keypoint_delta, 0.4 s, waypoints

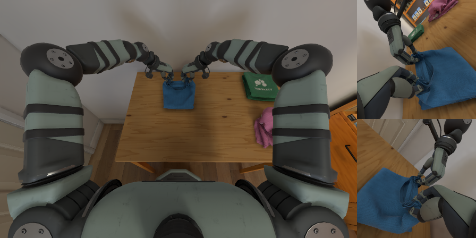R 47 457 492, 0 100 0, -93 0 36, 5, tips 12 33 103, 17 50 105, 3 50 105, -11 46 102. L -59 457 496, 1 100 0, -92 1 -39, 0, tips 13 -40 103, 18 -53 105, 4 -50 105, -11 -47 103. Base. Head 0 60. Camera 563, 0 87 49, 100 0 0

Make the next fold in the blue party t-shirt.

R500530528495501503504501500t502515494i500490496m500495498r500499500 L500530528500501500499501501t502486493i500508497m500506498r500500500 B500500500
